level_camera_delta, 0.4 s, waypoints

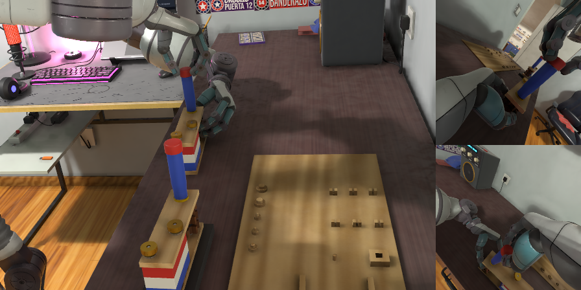R -123 427 1258, 1 100 5, 99 -2 16, 22, tips 21 35 153, 34 78 154, 9 77 154. L -115 590 1266, -68 38 -63, -68 -1 73, 37, tips 21 -29 153, 29 -85 154, 6 -87 154. Base. Camera 634, -4 46 89, 100 10 0

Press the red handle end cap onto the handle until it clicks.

R500504500500500500485t503525492i498486495m499489496 L500501500500500500485t501476494i501514497m500510496 B500500500
